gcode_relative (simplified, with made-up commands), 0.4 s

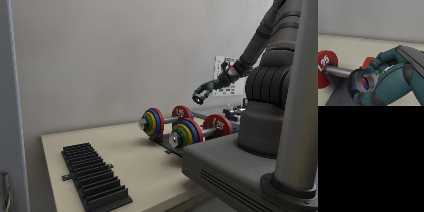R 393 -100 202, -3 72 -69, 99 -7 -12, 37, tips 12 14 104, 19 63 105, 5 64 105. Base. Camera -157 498 301, 80 -57 -18, -57 -82 4

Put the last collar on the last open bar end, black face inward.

G91 G1 X-76.6 Y-53.5 Z-31.1 A15.5 B-3.1 C-0.1 S22.6
